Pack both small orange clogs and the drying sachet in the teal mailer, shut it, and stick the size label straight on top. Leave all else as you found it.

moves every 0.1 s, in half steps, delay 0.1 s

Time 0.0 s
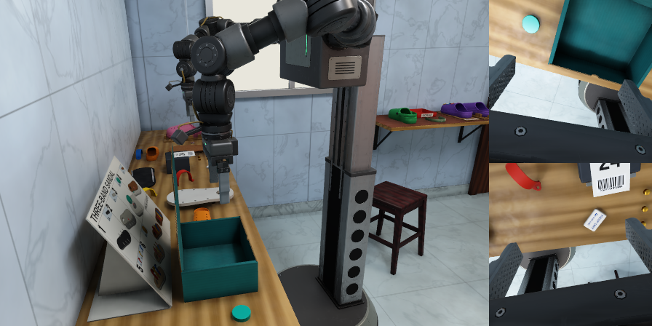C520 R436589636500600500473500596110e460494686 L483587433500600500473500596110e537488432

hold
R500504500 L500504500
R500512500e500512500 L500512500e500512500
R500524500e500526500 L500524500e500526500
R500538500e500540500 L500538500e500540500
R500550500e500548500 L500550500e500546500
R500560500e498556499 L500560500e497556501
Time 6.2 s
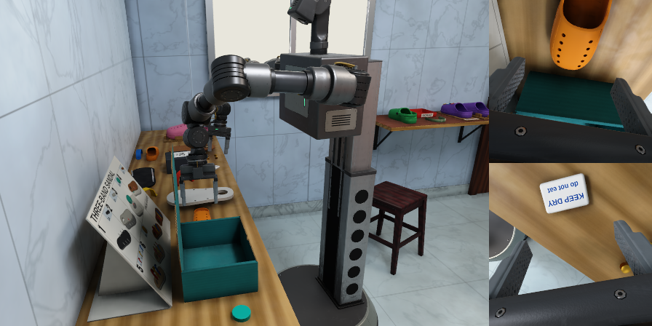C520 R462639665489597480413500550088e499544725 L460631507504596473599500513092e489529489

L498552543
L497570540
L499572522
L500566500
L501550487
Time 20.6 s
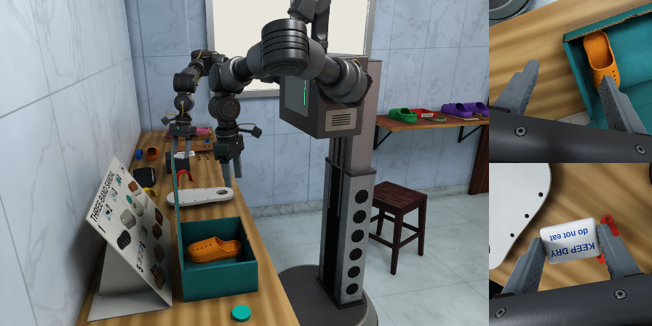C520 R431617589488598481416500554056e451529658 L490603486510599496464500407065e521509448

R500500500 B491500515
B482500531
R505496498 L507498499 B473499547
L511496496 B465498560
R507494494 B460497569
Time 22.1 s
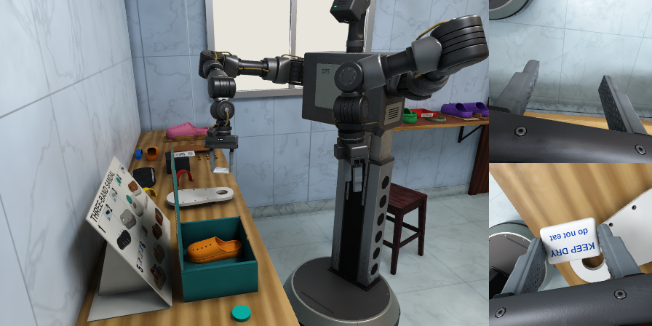C520 R475617542497597478401500513056e462529610 L573603474510599500508500400065e618509453

B535501554
B542502565
R503500493 L505504494 B545503570
B544502566
B539502557
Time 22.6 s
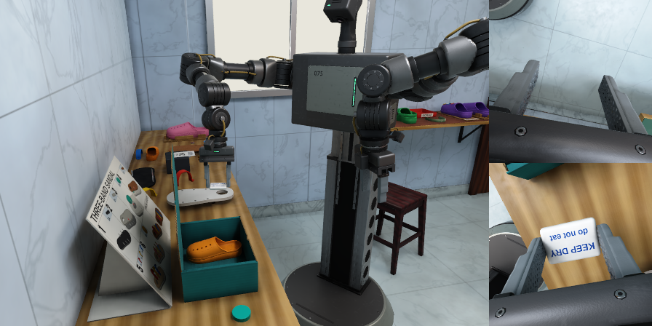C520 R477618499502598478400500492056e450529561 L586604454510599503529500404065e636509443

B530501545
L499496506 B519501530
R503496508
R500496509 L499496506
hold
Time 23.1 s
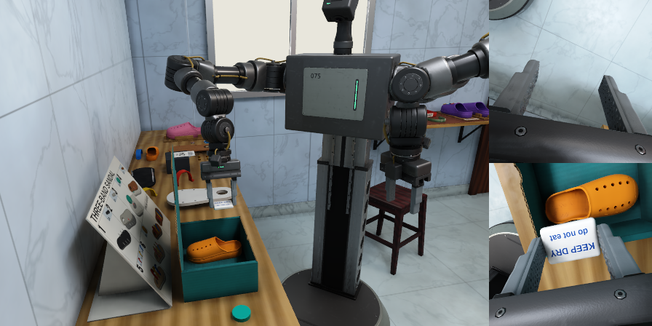C520 R482618477504598479402500480056e447529541 L595604444510599504540500408065e644509440

hold
hold
hold
hold
hold
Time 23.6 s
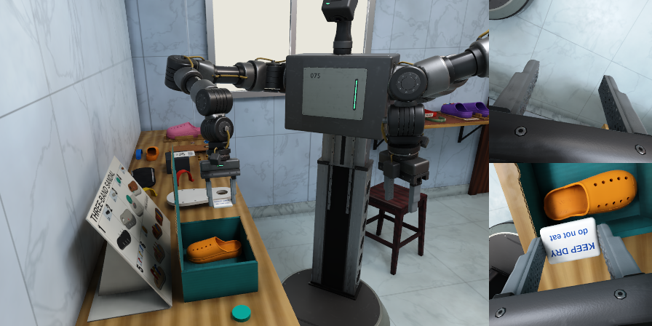C520 R481618478504598478402500481056e447529542 L595604444510599504539500408065e643509439

hold
hold
hold
R516500514
R529498529
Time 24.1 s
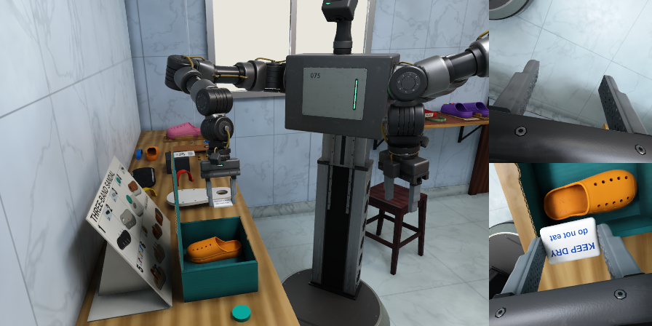C520 R481618478504598478402500481056e447529542 L595603445510599504539500408065e643509439

R536498536
R531498532
R519500520500498500500
hold
R502500501
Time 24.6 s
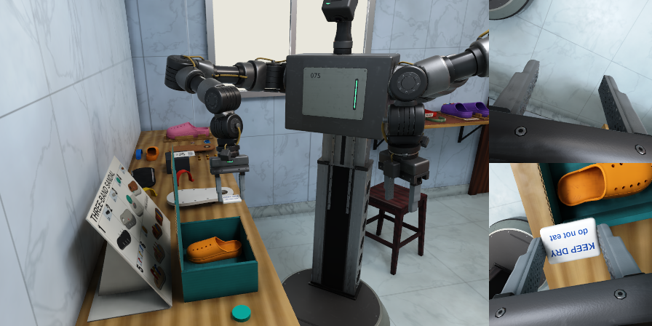C520 R488617485504597478402500480056e446529543 L595603445510599504539500408065e644509439

hold
hold
hold
R492508479
R483516455
R474526428
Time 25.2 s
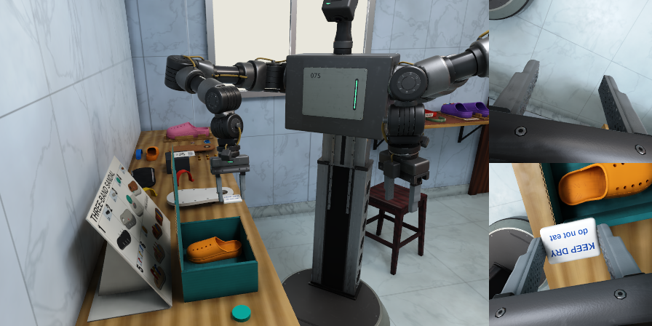C520 R487618482504597478402500480056e448531541 L595603445510599504539500408065e644509439

R466530412500502500500e532516455
R465532404
R465534404
R468550417
R474570433
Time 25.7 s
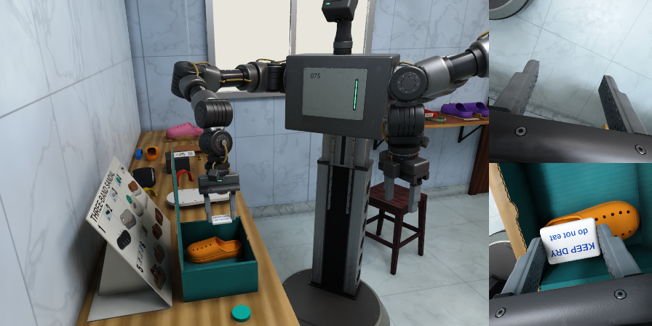C520 R479626461505598479402500481056e457537529 L595603445510599504539500408065e644509440

R484590458
R491598481
R497592497e519562487
R500576500e516546494
R499554502
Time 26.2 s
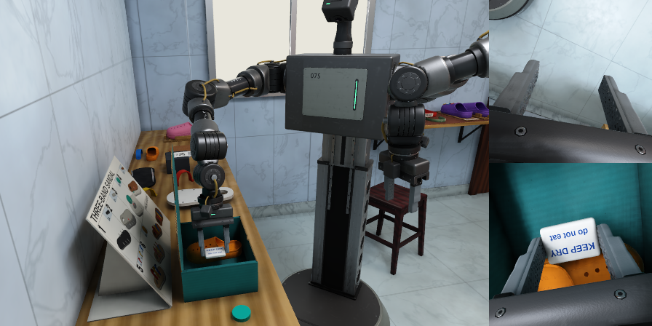C520 R476647454505598479402500481056e464552523 L595603445510599504539500408065e644509440

R502540501498502499516
R500522500
R500508500
hold
hold
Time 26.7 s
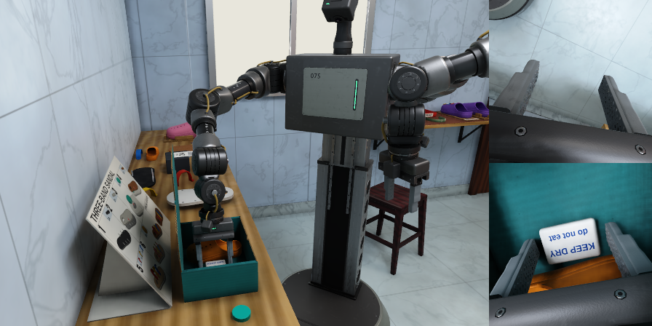C520 R476654454505597478402501481072e465555523 L595603445510599504539500408065e644509440

hold
R500476500 L500500500500510500500
R500450500 L500500500500522500500
R500422500 L500498500500532500500
R501406503 L502498501500538500500
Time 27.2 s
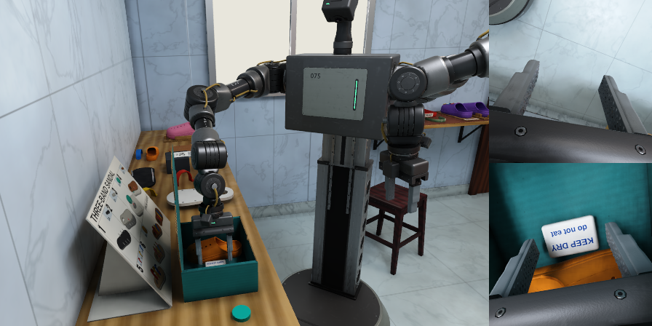C520 R476646454505597478402500482072e463550524 L595603445510599503528500404065e643509440

R504394506502498501500e483424508 L500498500500542500500
R510392516e483418514 L500500500500544500500
R528408539504494502500 L501500498500544500500
R545428565506492501500 L501500498500542500500
R558448584506490501500 L500500500500542500500
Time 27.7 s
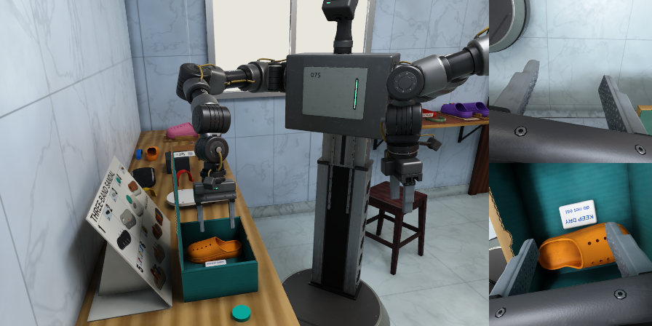C520 R481623461504598480402500478072e457533529 L595603444510599499492500400065e642508440

R561454588506490501500 L499498502500542500500
R562460590508488502500e485466524 L500498500500544500500
R564458591508488502500e492462518 L500498500500544500500
R564458591508488502500e495462515 L501500498500544500500
R564458591508490502500e499460511 L501500498500542500500
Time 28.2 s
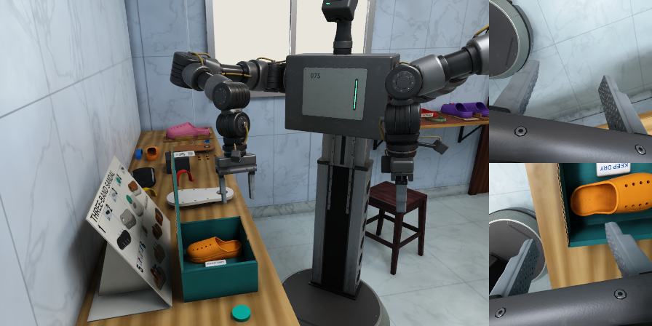C520 R496612482504599485405499469072e453524535 L595603444509599496456500410065e642507440

R562462590508490502500e507462503 L498500499500534500500
R559462587508490502500e515450500 L498498499500526500500
R551468572506490501500e521446498
R537476552506492501500e519454498
R522488530e512474497
